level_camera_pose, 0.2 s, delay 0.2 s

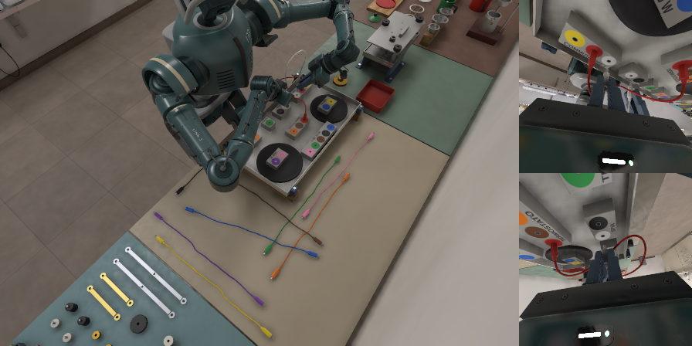R 91 818 810, 40 76 51, -79 0 61, 9. L 151 814 875, -64 76 9, -14 0 -99, 9. Base. Camera 924, 0 86 52, 100 0 0
R523705453540576551421500561009 L538703469436576509486500401009 B500500500

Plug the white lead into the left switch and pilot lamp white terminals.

R523709452540576551421500561000 L538708469436576509487500401000
